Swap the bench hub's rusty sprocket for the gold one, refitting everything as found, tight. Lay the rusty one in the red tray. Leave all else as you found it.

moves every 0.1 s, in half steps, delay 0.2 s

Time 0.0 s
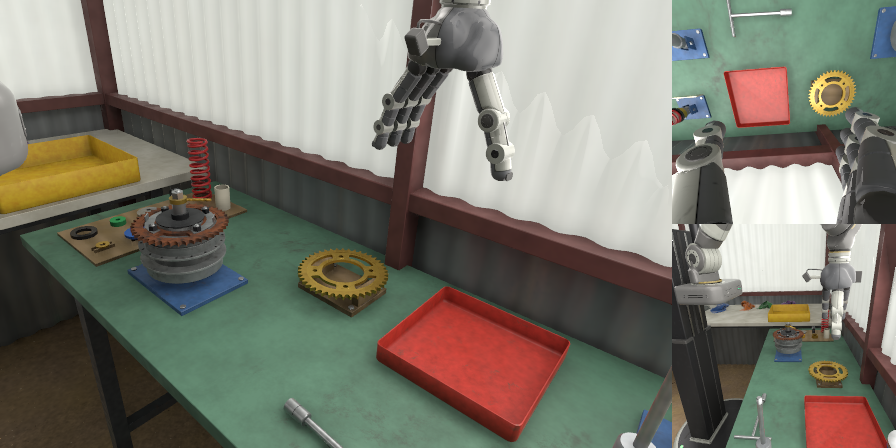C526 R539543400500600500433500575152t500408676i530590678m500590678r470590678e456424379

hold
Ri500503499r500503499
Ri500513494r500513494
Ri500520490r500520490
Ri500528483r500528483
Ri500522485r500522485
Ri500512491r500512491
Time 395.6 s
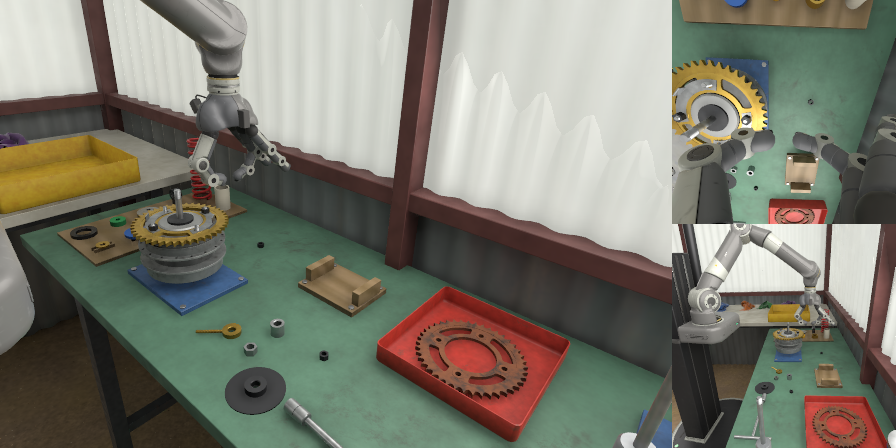C526 R451584463500600499572500570021t500477658i530622659m500521660r470625657e385466407

R532592533501578498500
R522596524503570499500
R514584512503558497500
R507568503503544497500
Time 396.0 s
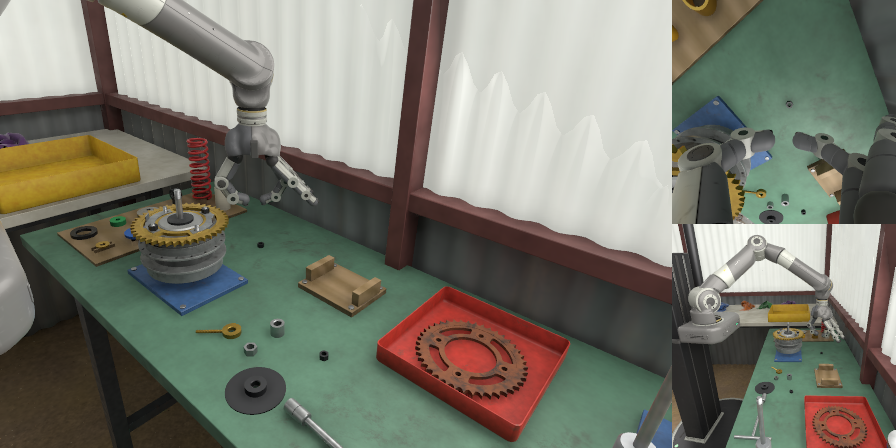C526 R459599472500600499598501522021t500477658i530623659m500521660r470625657e387486425

R502542501503526499500
hold
hold
hold
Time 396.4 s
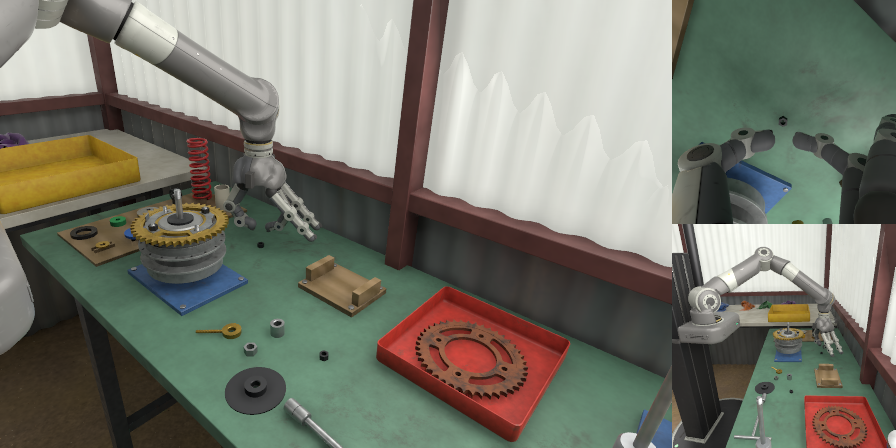C526 R462616475500600499598500481021t500477658i530623658m500521660r470625657e388498432

R498516499
R498530499
R501534498e500522511
R501528498
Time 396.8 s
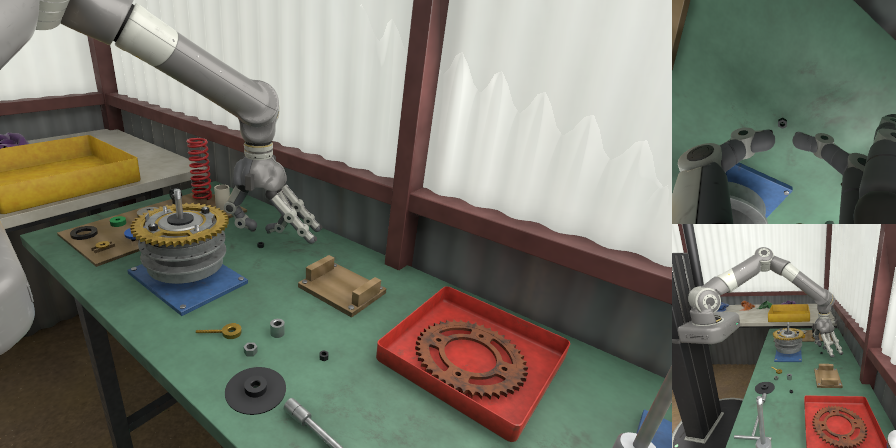C526 R462617475500600500598500481021t500477658i530623658m500521660r470625657e388499432

R498524499
R500518500
hold
R500502500
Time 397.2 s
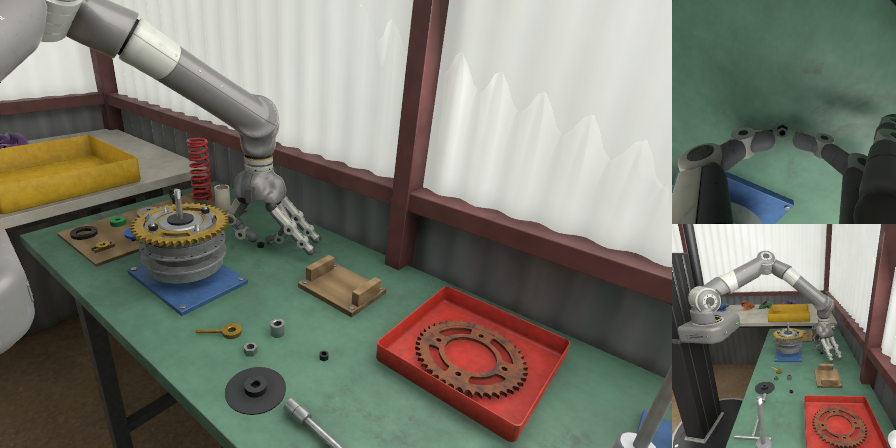C526 R462623474500600500598500481021t500477658i530623658m500521660r470625657e388503434

hold
hold
R500500500500498500500t500505500i500502498m500495500
hold
Rt500505500m500495500
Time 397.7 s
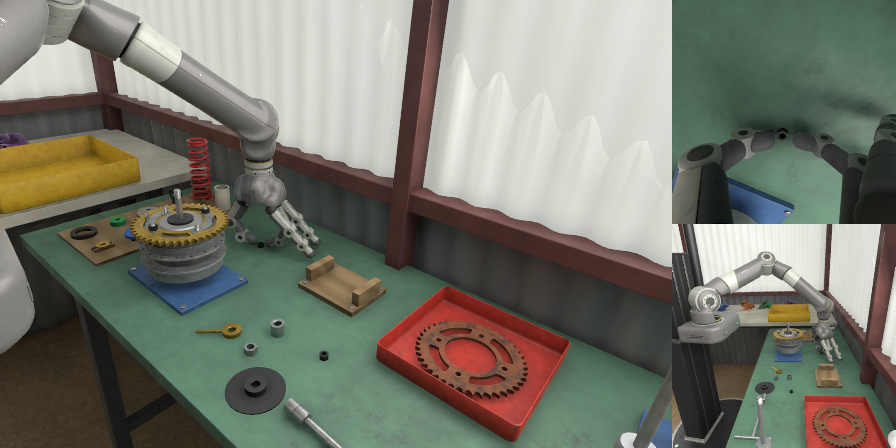C526 R462625474500600500598500481021t500477658i530623658m500521660r470625657e388503435

Rt500504500i500502498m500494500
Rt500504500m500495500
Rm500494500
Rt500500498m500497498
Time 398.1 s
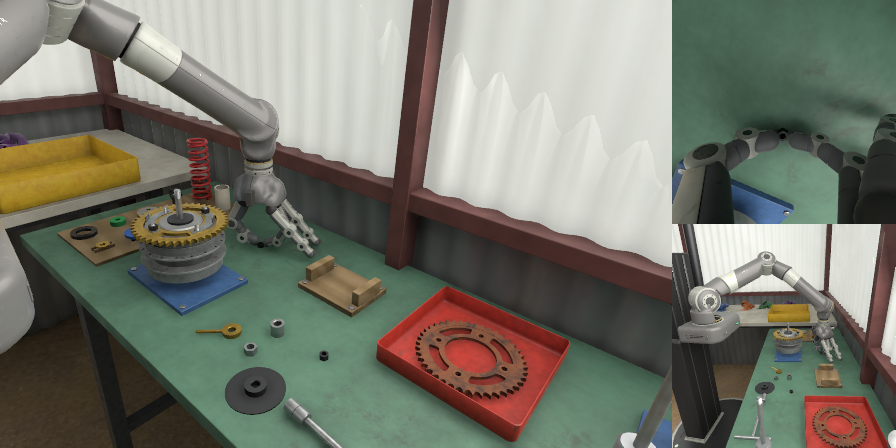C526 R462625474500600500598500482010t500482658i530622659m500515660r470625657e388503435

Rt500502497i500501499m500495496r500498502
Ri500499501r500496503
Rt500505498i500498502m500494497r500495504
R500498500i500497502m500493497r500495504
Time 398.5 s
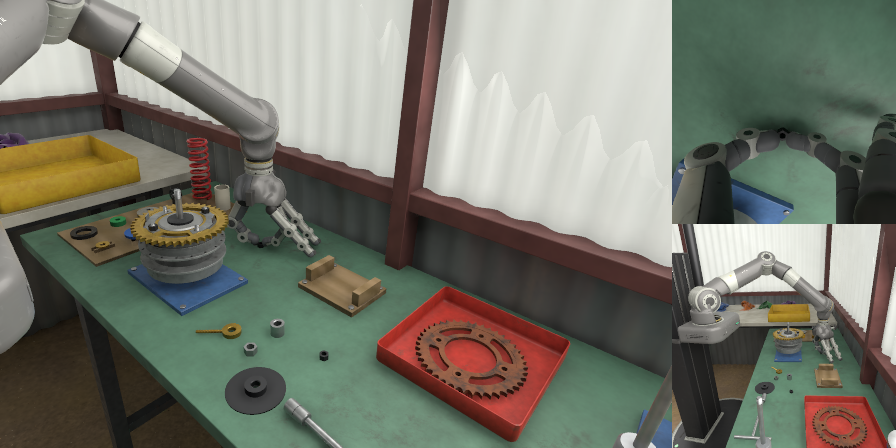C526 R462625474500600500598500482007t500482658i530621660m500512660r470624657e388503435

R500488500t500506498i500497502m500492497r500492506
R500472500500502500500t500506497i500497502m500491496r500492506
R499448497500512500500i500493505r500492505
R498428499500524500500t500507496i500492506m500490495r500493504
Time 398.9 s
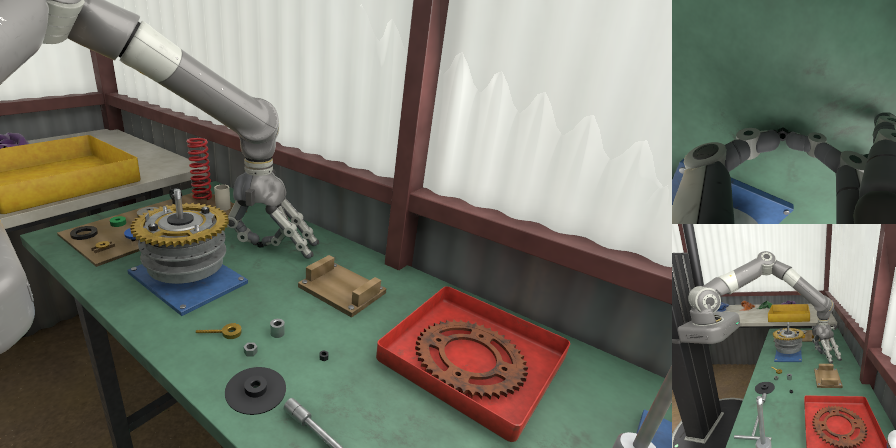C526 R462624475500600500598500482006t500483658i530617663m500512660r470617663e388503434

R496412498500542500500i500492505m500489494r500493504e469472485
R492406494500554500500t500508495i500494504m500488493r500494504
R485404489500562500500i500495503m500487493r500494504
R480402485497566501500t500509495i500494503r500495503
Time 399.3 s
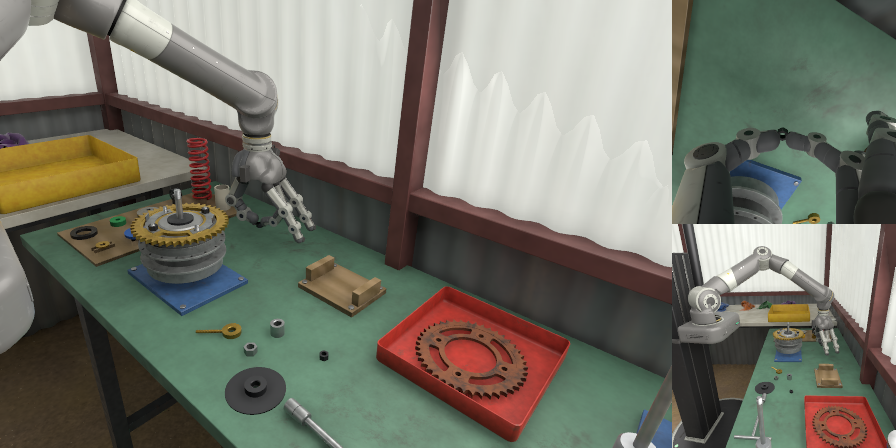C526 R461609474500600500593500463006t500483659i530610669m500512660r470608669e384496431

R471406482497568501500m500486492r500495503
R462412476499568502500t500510494i500495503m500485491r500495502e443480476
R452420469499568502500i500494503r500495502
R443428464497570501500
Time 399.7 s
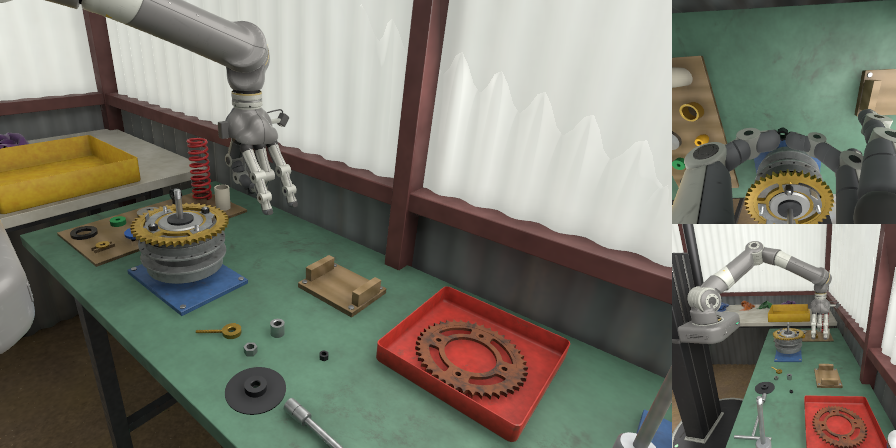C526 R458590472500600500569500427006t500483659i530603672m500512660r470602673e374489426

R433440457497568501500i500496502r500497501
R427452453497566501500i500497501r500498501
R422466448497564501500
R420482448497564501500
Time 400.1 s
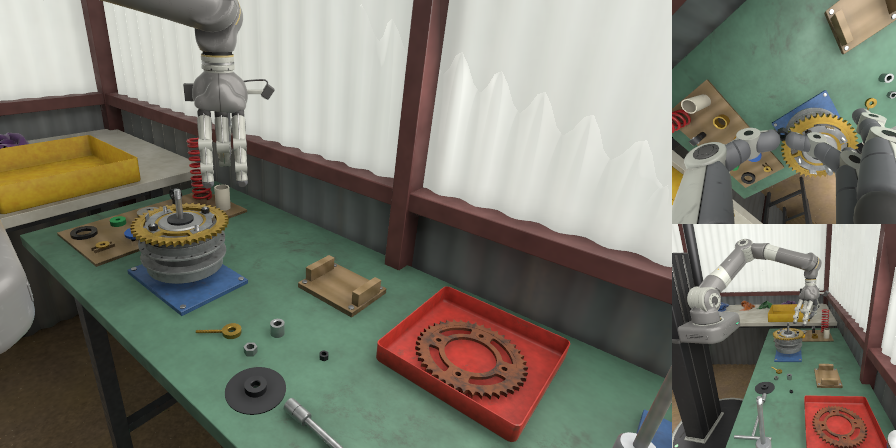C526 R444572463500600501516501401006t500483659i530597675m500512660r470596675e357486419

R423512451497572501500
R431544457497582501500
R450570469499580502500
R470584479499572502500
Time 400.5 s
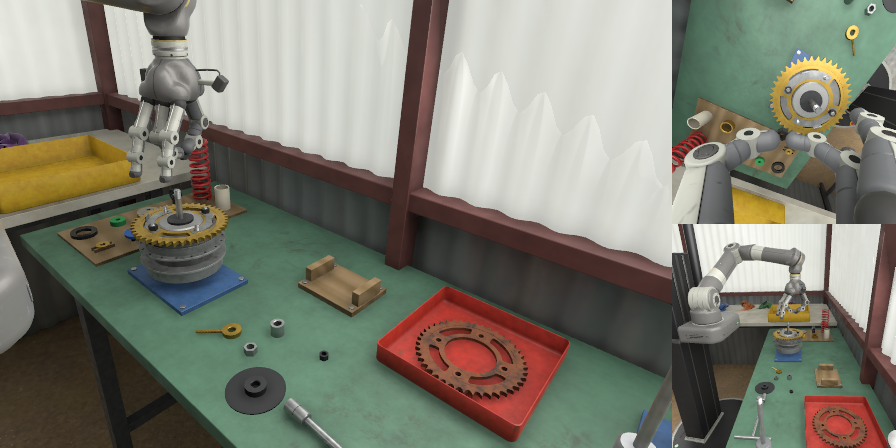C526 R427568452500600501464501407006t500483659i530595676m500512660r470595676e337491411

R487580488497554501500
R495560496497536501500
R501532498500518500500
R501510498
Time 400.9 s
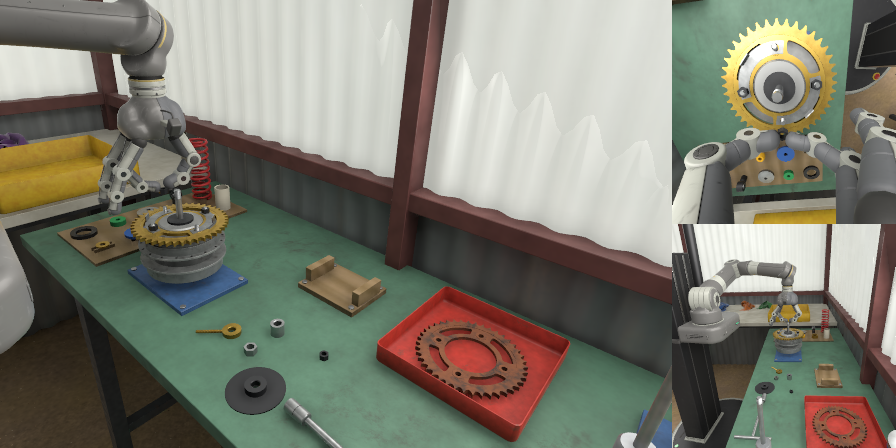C526 R419582447500600500424500435006t500483659i530595676m500512660r470595676e326513414

hold
hold
R499502502
R499504502
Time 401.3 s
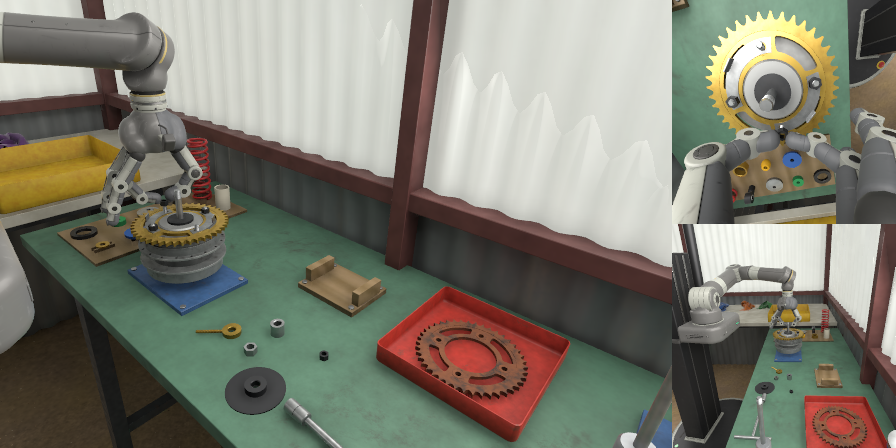C526 R419589447500600500417500445006t500483659i530595676m500512660r470595676e326518415

R499506502
R502508501
hold
R500502500
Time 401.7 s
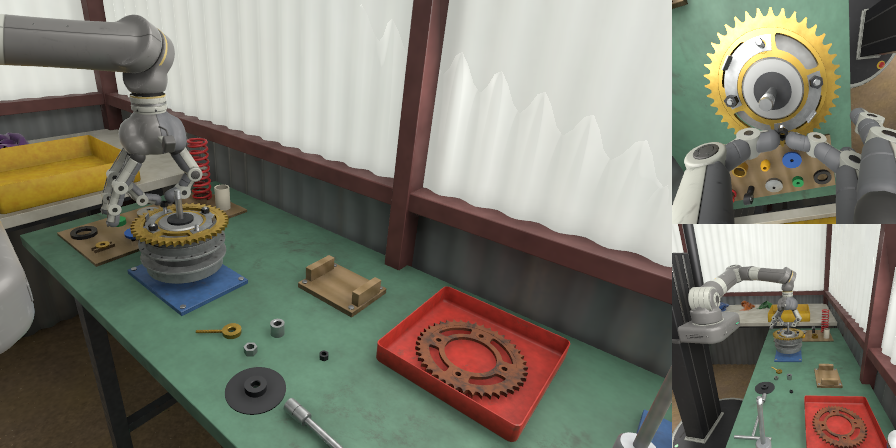C526 R419590447500600500417500445006t500483659i530595676m500512660r470595676e325519415

hold
hold
R501506498
R501512498500508500500
R500508500500546500500
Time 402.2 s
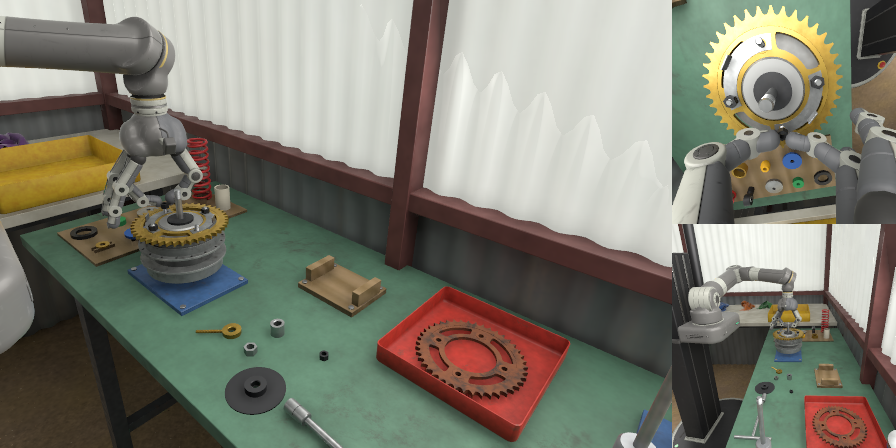C526 R419590447500600500417500444006t500483659i530595676m500512660r470595676e325519415

R500502500500586500500e499566513
R501502498500604500500
R501502498500600500500
R499502497500562500500
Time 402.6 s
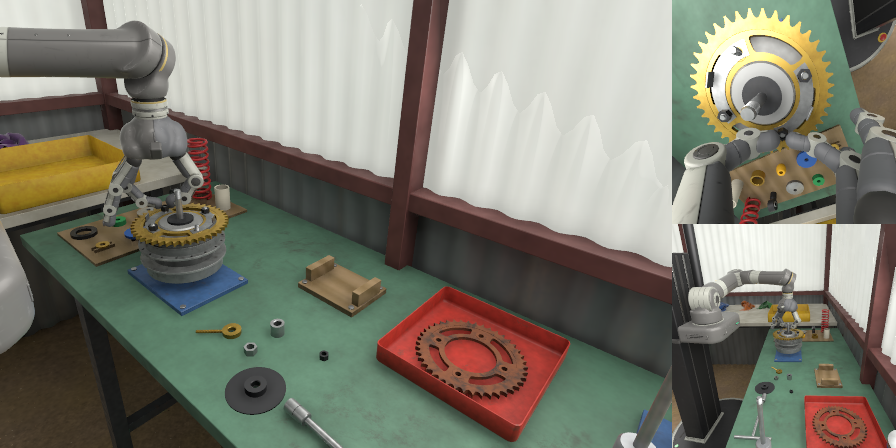C526 R419592448500600500403500476006t500483658i530595676m500512660r470595676e325528417

R499502497
hold
R499502497499500502500
Rt500508496m500489494
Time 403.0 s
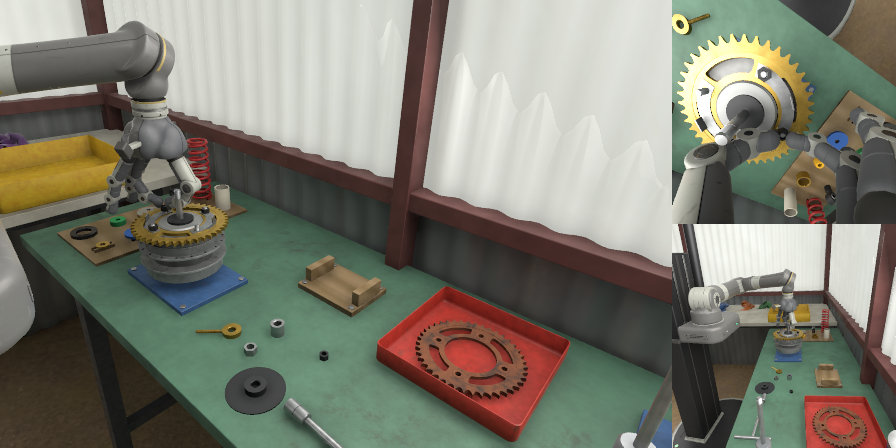C526 R419592448501600500403501523006t500483659i530595676m500512660r470595676e326537418

Rt500503498m500496498e499512502
R499502497500496500500t500499500m500501500
R499502497500492500500t500498500m500502500
R499502497500480500500t500496500m500504500
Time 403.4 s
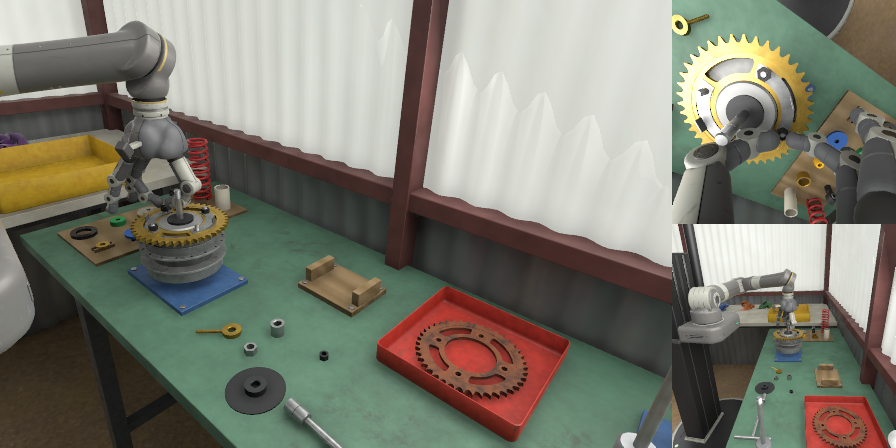C526 R419592448500600500403500524006t500483659i530595676m500512661r470595676e326538419

R501500498500444500500
R501500498500408500500t500497500
R501498498500394500500t500500499i500511494m500502500r500511494
R501498498500392500500t500501500i500520489r500517491
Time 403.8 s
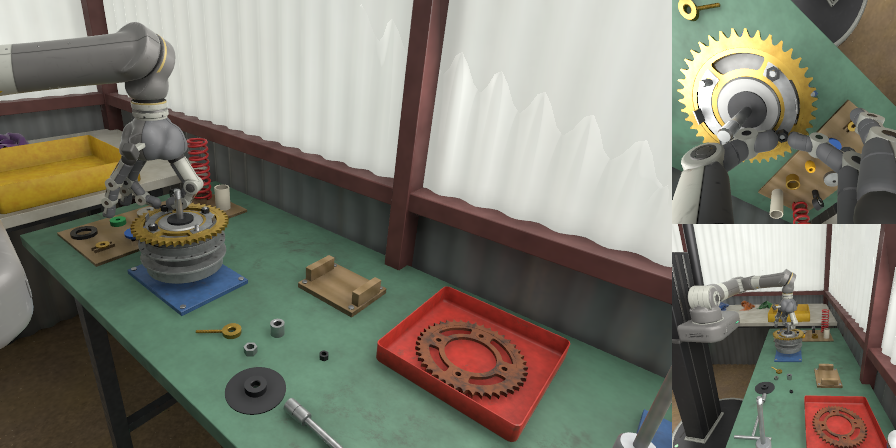C526 R419592447500600500400500502012t500480658i530595676m500515660r470595676e325535418

R501500498500392500500t500502500i500520488r500517490
R501500498500392500500i500517488r500515490e509430482
R500498500500392500500i500511491r500513490
R500498500500392500500i500508494
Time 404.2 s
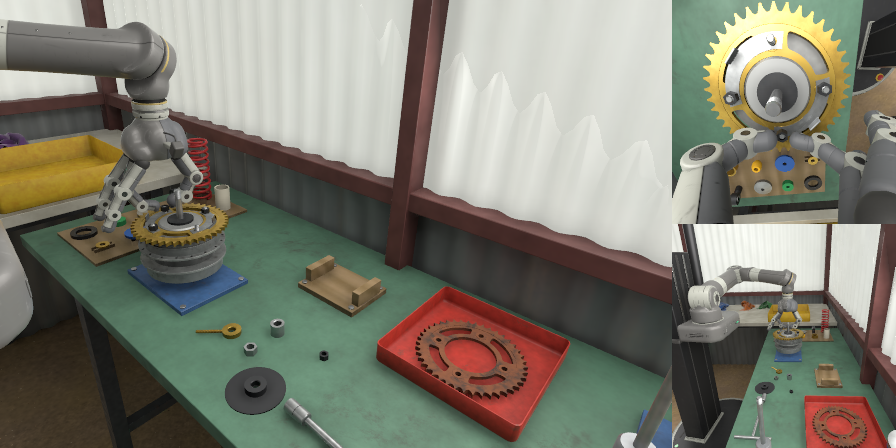C526 R419592447500600500431500427014t500480658i530612667m500517660r470610668e326517416

R501498498500392500500r500506495
R503498499500402500500
R502498501501440498500r500502499e511466489
R500500500501480498500
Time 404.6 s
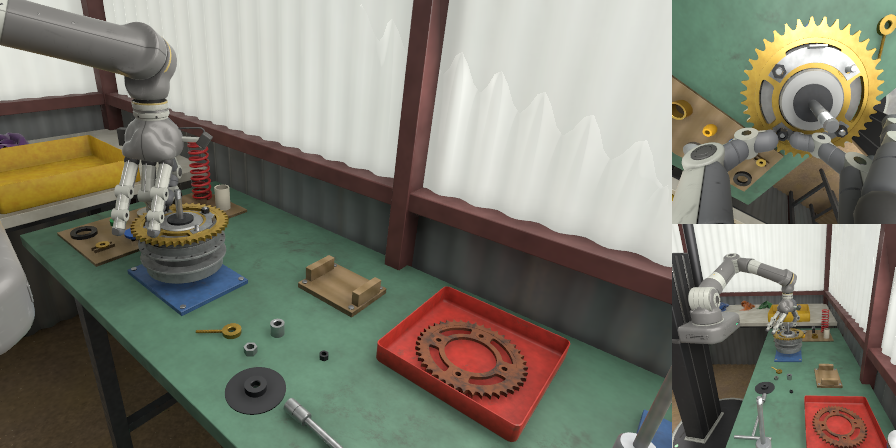C526 R419592447499600500509500400013t500481658i530624657m500517661r470622659e330500411

Ri500500499r500501500
hold
Ri500501499
Rr500501499
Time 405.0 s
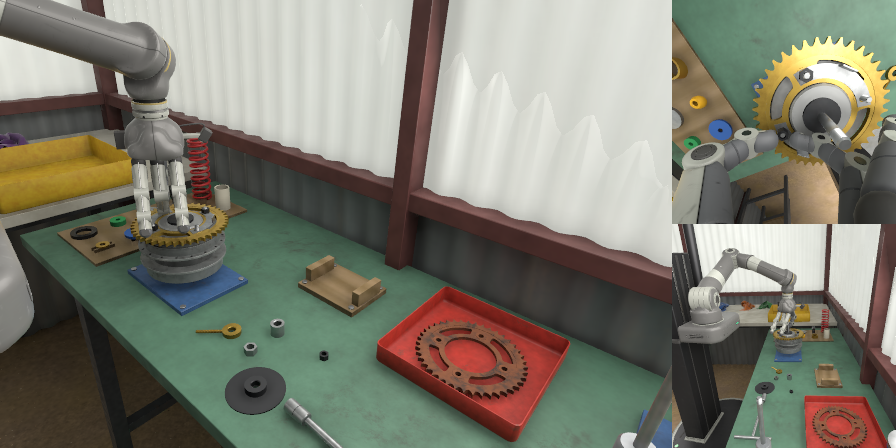C526 R419592447500600500536500407013t500481658i530624658m500517661r470625657e332496410

Rt500505500m500494500
hold
R502500501500506500500t500500499
R503500499500512500500t500500499m500499499
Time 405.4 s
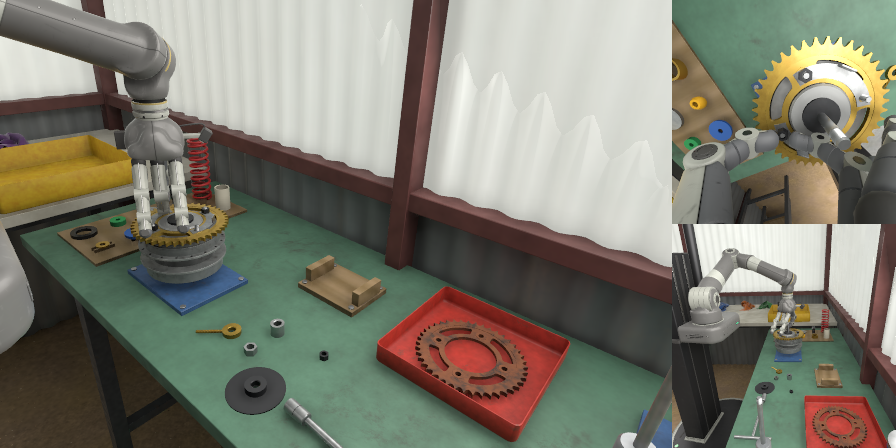C526 R419592447500600500535500406009t500482658i530625657m500515661r470623658e332496410

R501500498500538500500t500503498i500498502m500494497r500500499
R498500499500576500500i500494505m500495497r500498501
R498502499500600500500t500504498i500493506r500497502
R498502499500608500500t500505498i500493506m500494497r500499501
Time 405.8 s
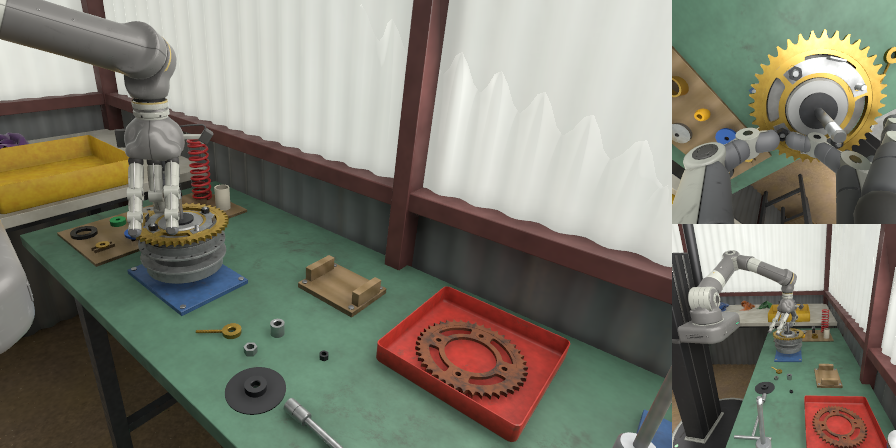C526 R419592447500600500513500401007t500482658i530624658m500512660r470621660e331499411

R500502500500608500500t500505497i500493505r500501500
R500502500500608500500t500506497i500494504m500493496r500501499e492584520
R500502500500608500500i500495503m500492496r500499501
R500502500500608500500t500507496i500493504m500491495r500495503
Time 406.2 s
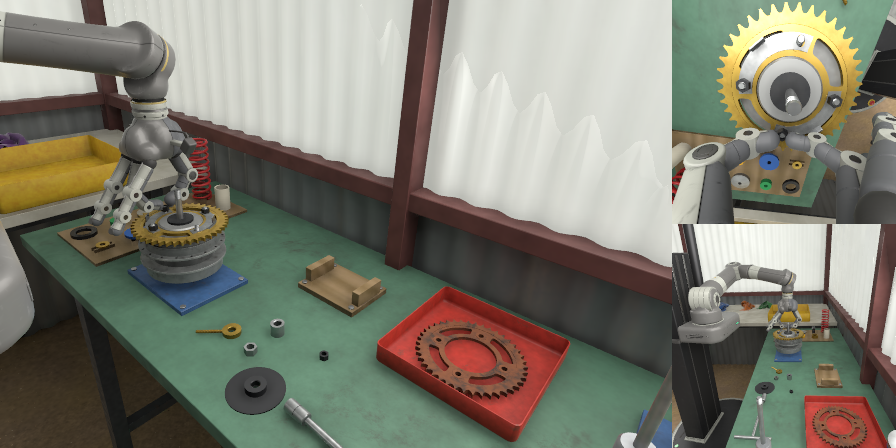C526 R419592447500600500436500423006t500482658i530615665m500512660r470617664e326515414

R500502500501608503500i500493504m500490495r500495504
R500502500499608502500t500508496i500493504r500495503
R500502500500582500500i500495503m500489494r500495503
R501502498500538500500t500509495i500495503m500488493r500497502
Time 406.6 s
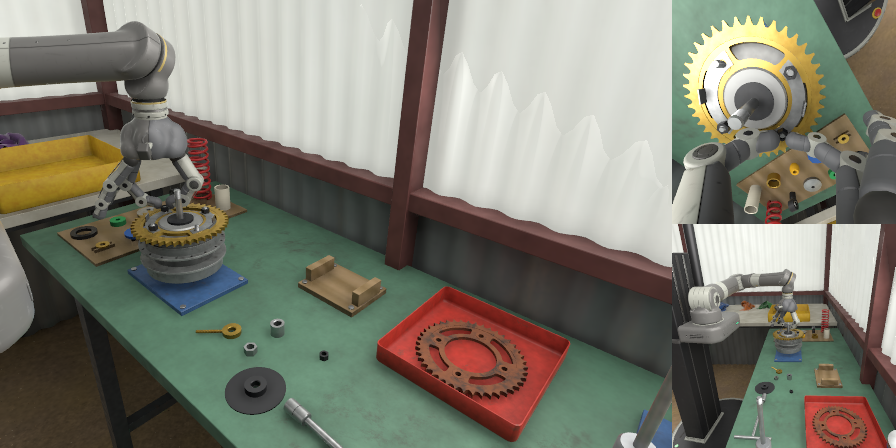C526 R419592447500600500400500497006t500482658i530607670m500512660r470613667e325532418

Ri500495503m500487493r500494504
Ri500495503r500493504
Rt500510494i500495503m500486492r500495503
Rt500505497i500499500m500493496r500501500
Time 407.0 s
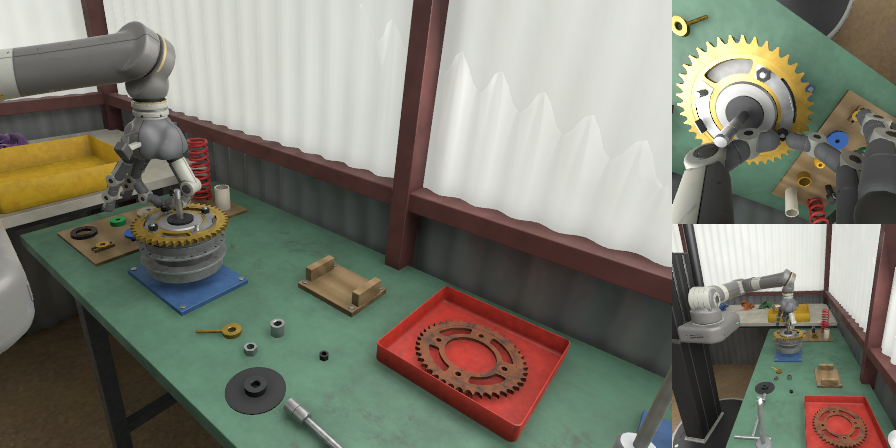C526 R419592448500600500403500524006t500483658i530601673m500512660r470607671e326540419

Rt500499500i500503498m500499500r500505497e501510503
R501502498500492500500t500498500m500501500
R501500498500486500500t500497500m500503500r500503498
R501500498500462500500t500497500m500504500r500504497
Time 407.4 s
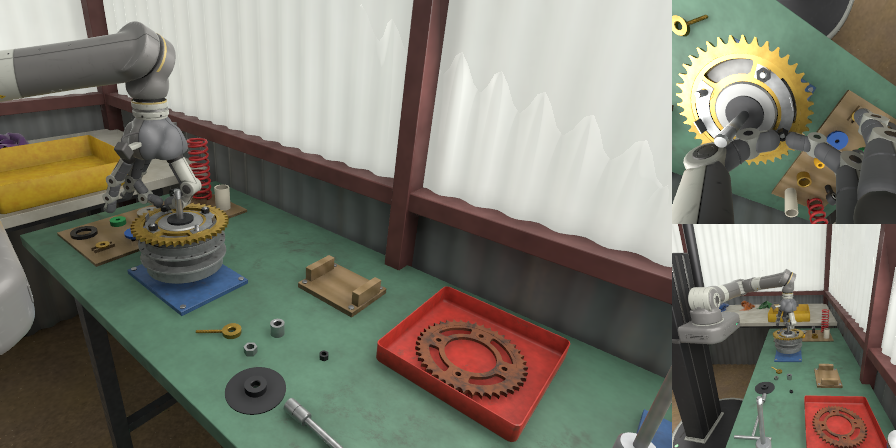C526 R419592448500600500403500524007t500482658i530600673m500512660r470607671e326540419

R501500498500424500500t500499500i500505498m500504500r500509494
R499500497500398500500i500512493r500509493
R499500497500392500500i500515491r500512491e498432488
R500500500500392500500t500501500i500515489r500509492
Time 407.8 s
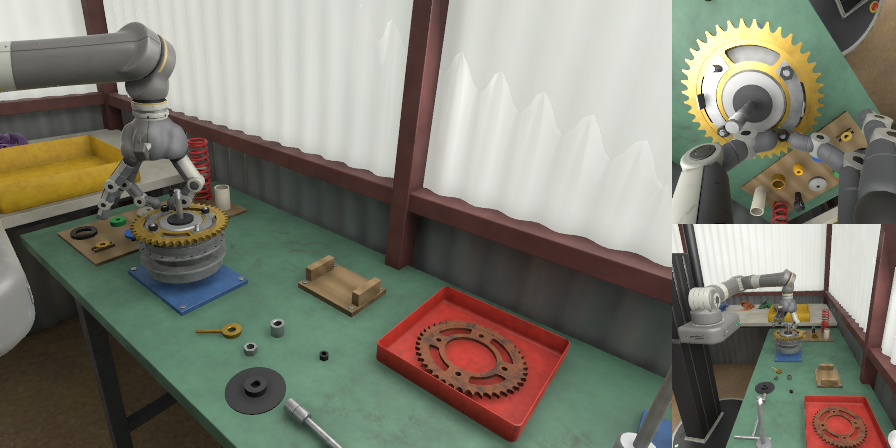C526 R419592447500600500402500481013t500480658i530605671m500516660r470611668e326535418

R500498500500392500500i500510492r500510492
R501498498500392500500i500505495r500505496
R503498499500392500500i500506495r500505496
R503500499500394500500r500504496
